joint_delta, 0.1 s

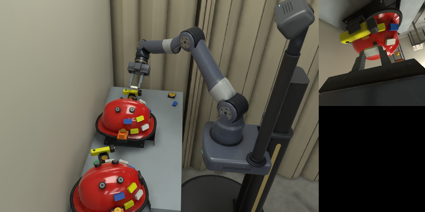R joints 39 53 60 45 98 -124, 535 -183 202, 14 79 -60, -98 18 2, 37. Torso joints 495. Base. Camera 362 1166 1125, 2 -79 -61, -100 -7 5

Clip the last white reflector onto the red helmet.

R487511536533500456463 B500500500
